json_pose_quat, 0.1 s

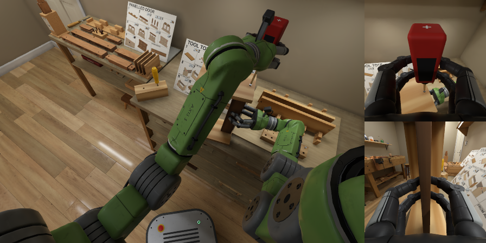R 515 -295 955, 45 89 0, 89 -45 0, 9, tips 18 -12 145, 18 13 146, -18 13 145, -18 -12 145. L 506 -311 1276, 61 -72 -33, -76 -65 1, 35, tips 19 25 146, 18 -26 145, -18 -25 145, -18 25 146. Base. Camera 101 -11 1559, 55 -7 -83, -13 -99 0
{"right": {"position": [0.515, -0.295, 0.955], "rotation": [0.370, -0.601, -0.371, -0.603], "gripper": 0.009, "thumb": [0.018, -0.012, 0.145], "index": [0.018, 0.013, 0.146], "middle": [-0.018, 0.013, 0.145], "ring": [-0.018, -0.012, 0.145]}, "left": {"position": [0.506, -0.311, 1.276], "rotation": [0.246, 0.741, -0.339, 0.525], "gripper": 0.035, "thumb": [0.019, 0.025, 0.146], "index": [0.018, -0.026, 0.145], "middle": [-0.018, -0.025, 0.145], "ring": [-0.018, 0.025, 0.146]}, "base": [0.000, 0.000, 0.000]}

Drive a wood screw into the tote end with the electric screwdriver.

{"right": {"position": [0.515, -0.296, 0.955], "rotation": [0.370, -0.603, -0.371, -0.601], "gripper": 0.000, "thumb": [0.018, 0.022, 0.124], "index": [0.018, -0.035, 0.107], "middle": [-0.018, -0.033, 0.109], "ring": [-0.018, 0.033, 0.110]}, "left": {"position": [0.508, -0.313, 1.263], "rotation": [0.243, 0.744, -0.347, 0.517], "gripper": 0.020, "thumb": [0.019, -0.013, 0.125], "index": [0.018, 0.025, 0.115], "middle": [-0.018, 0.024, 0.116], "ring": [-0.020, -0.025, 0.115]}}
